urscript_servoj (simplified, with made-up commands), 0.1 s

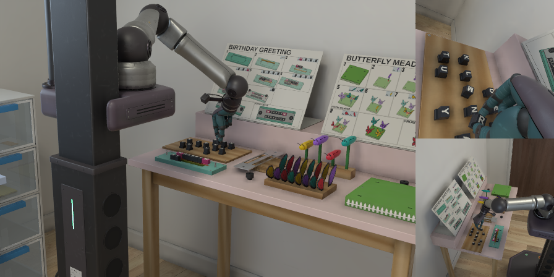R joints -31 81 -54 98 -60 -76 46, 547 41 63, 3 1 -100, 55 83 3, 2, tips 15 33 124, 16 57 125, 7 44 63, -10 41 57, -22 41 51. Torso joints 768. Base. Camera -1005 -1055 589, 77 57 -27, 60 -80 2
servoj([-0.5486, 1.4097, -0.9340, 1.7066, -1.0553, -1.3184, 0.7994])
rq_move(249)
set_thumb([0.015, 0.033, 0.124])
set_index([0.016, 0.057, 0.125])
set_middle([0.007, 0.044, 0.063])
set_ring([-0.010, 0.041, 0.057])
set_little([-0.022, 0.041, 0.051])
set_torso([0.768])
set_base([0.000, 0.000, 0.0000])

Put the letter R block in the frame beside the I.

servoj([-0.6320, 1.3766, -0.8810, 1.9111, -0.8661, -1.2467, 0.7882])
rq_move(255)
set_thumb([0.016, 0.044, 0.121])
set_index([0.017, 0.047, 0.121])
set_middle([0.007, 0.045, 0.063])
set_ring([-0.010, 0.042, 0.056])
set_little([-0.022, 0.042, 0.051])
set_torso([0.770])
